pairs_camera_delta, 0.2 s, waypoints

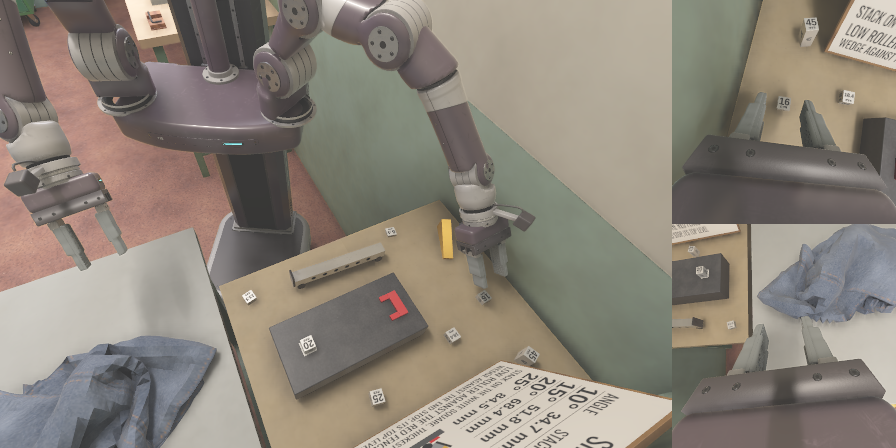R -377 48 561, 32 91 28, -86 40 -32, 46. L 316 105 713, 29 91 31, -87 39 -31, 46. Base. Camera 701, 4 -59 -81

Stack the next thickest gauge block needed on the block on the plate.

R: position x=+0 y=+1 z=+0 rotation rx=-0.2 ry=-0.3 rz=-0.4 | L: position x=+1 y=+19 z=+10 | base forward=+0 left=+0 turn_left=+0.0
